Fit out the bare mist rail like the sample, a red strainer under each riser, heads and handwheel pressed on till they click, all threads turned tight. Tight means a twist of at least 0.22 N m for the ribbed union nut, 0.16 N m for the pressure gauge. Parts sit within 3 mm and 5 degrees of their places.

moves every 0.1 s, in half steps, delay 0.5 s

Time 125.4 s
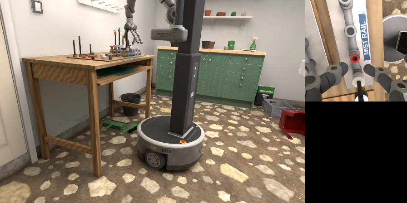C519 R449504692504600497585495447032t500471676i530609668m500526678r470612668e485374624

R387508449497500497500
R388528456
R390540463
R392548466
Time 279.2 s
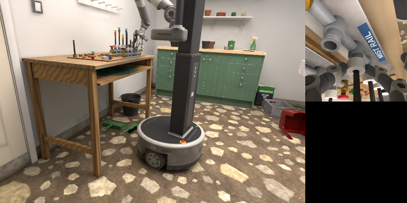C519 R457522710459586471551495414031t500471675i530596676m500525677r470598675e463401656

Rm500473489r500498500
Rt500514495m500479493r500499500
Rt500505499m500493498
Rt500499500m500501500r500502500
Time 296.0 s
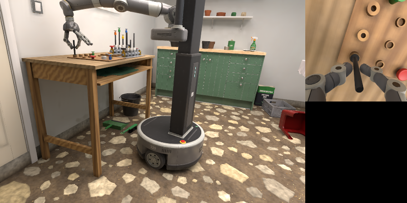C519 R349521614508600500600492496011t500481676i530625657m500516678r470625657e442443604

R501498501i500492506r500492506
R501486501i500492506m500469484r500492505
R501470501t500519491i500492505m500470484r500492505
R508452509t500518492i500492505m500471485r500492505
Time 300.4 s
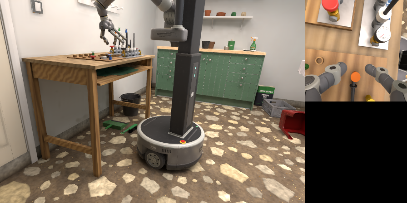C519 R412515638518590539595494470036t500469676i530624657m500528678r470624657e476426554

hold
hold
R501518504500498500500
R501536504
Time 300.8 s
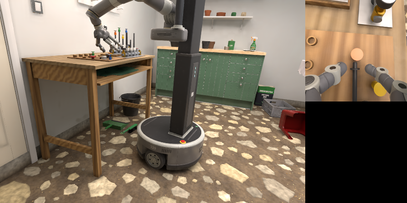C519 R409527626520588544594495468036t500469676i530624657m500528678r470624657e477436550

R500538503
R501532501
R501518501
hold
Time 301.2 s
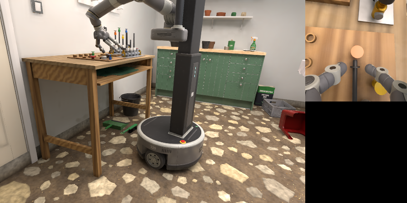C519 R409528625519588543595495468036t500469676i530624657m500528678r470624657e477437550

hold
Rt500505500m500494500
hold
hold
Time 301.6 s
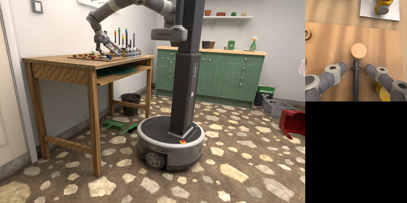C519 R409535626519588544595495469036t500470676i530624657m500528678r470624657e476441550

Rt500505500m500495500
Rt500505500
Rt500506500
Rt500503499m500496499
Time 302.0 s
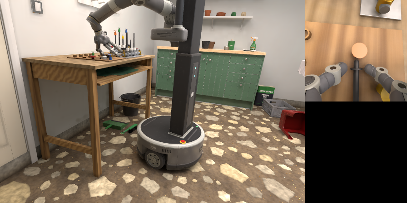C519 R409535626519588544595495469030t500471676i530624657m500525678r470624657e476441550

Rt500509497i500496503m500489496r500497503
Rt500514495i500493506m500481493r500493506
Rt500516495i500492506m500480492r500493506
R503496500t500515495i500492506r500492506
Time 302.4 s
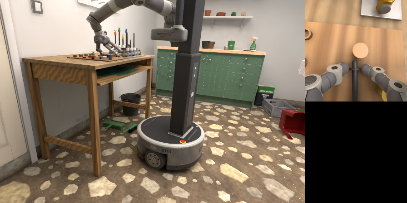C519 R409535626518588544595496469024t500473677i530624657m500520678r470624657e476441550

R503484500t500514495i500492506m500482493r500492506
R501466501t500511497i500492505m500486495r500492506
R500448500t500506498i500492505m500492497r500492505
R498426504497500500500t500505499i500492505m500494498r500492505
R501404510494500500500t500504499i500493504m500494498r500496503
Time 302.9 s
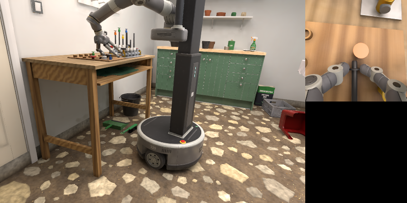C519 R409535626519588544595495469019t500475676i530617663m500517677r470618663e476440550

R505388526487502504500t500505499i500494504r500496502
R508388541479502506500t500506498i500495503m500492497r500498501
R515396563470502509500t500507498i500495503m500491497r500500499
R521408581464504511500i500495502m500490496r500497501
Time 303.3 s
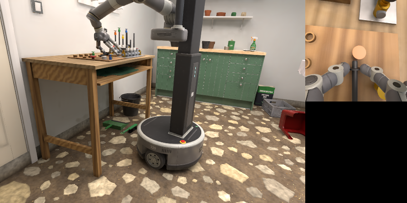C519 R409526626519588543595495469020t500475676i530608669m500518678r470608670e478433550

R528424594461504511500t500508498i500495502m500489496r500495502
R534438605460502513500t500508497m500488495r500493503
R537454602460504513500r500493503e491422623
R538466591463504513500m500488496e489446614
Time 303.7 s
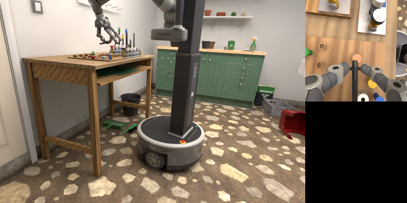C519 R410503632515594531595495469020t500475676i530601673m500518678r470604672e479410561

R535474582466502513500m500489496
R533478573470502512500t500509497m500486495
R531484569471504510500
R530488565471504510500t500506498i500499501m500490496
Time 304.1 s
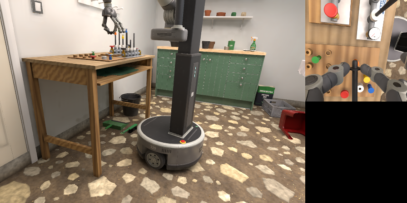C519 R417487653506600502595495469019t500475676i530596676m500518678r470598674e478389587

R530488565473502509500t500504499i500501500m500494498r500501500
R533490565473502509500i500503499r500503499
R534494564473502512500i500504498m500493498r500504498
R534496564473502512500
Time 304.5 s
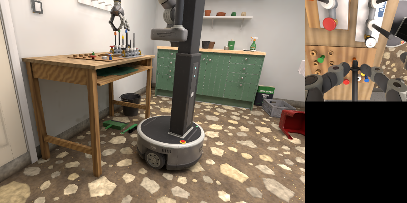C519 R424481670497597476595495468019t500476676i530595676m500518678r470595676e476381611

R536496565473502509500
R537500567473502509500
R537502567471502510500
R540504567473504512500i500502499r500502499
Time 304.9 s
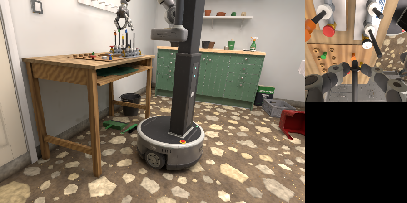C519 R431479684489589456594495467020t500475676i530597675m500519678r470597675e475381633

R544510568474504510500
R546514567474502510500r500502499
R548522570474502510500
R552536571473502509500i500501499r500502500
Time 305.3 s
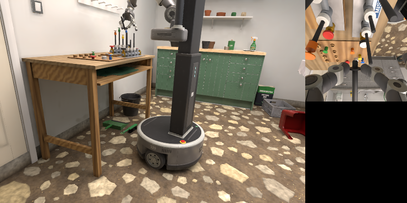C519 R439478698482577439594495467020t500475676i530599674m500519678r470599674e476387656

R554552570473502509500
R549576561476504509500e568586609
R542596545483504508500t500505499i500499501m500491497r500499500e562590593
R531606528491502505500t500506498i500497502m500490496e526586558
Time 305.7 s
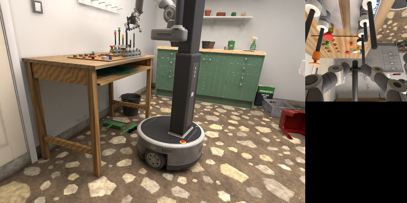C519 R448480713476561425594496466020t500475676i530601673m500519678r470601673e483397680

R518608513t500507498i500495503m500488496r500498501e496580534
R506586503t500508497i500495502m500488495r500495502
R501558501t500509497m500487495r500494503
R500528500i500498501
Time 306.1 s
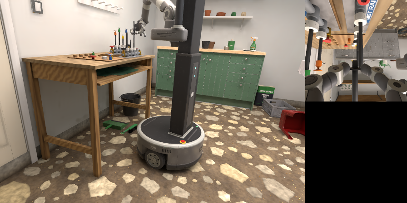C519 R459493727471544415594496466020t500475676i530601673m500519678r470603673e497416704

Rt500508498i500499501m500489496r500497501
R499500499501500499500t500507498m500490496
Rt500504499m500494498
Ri500504498r500504498
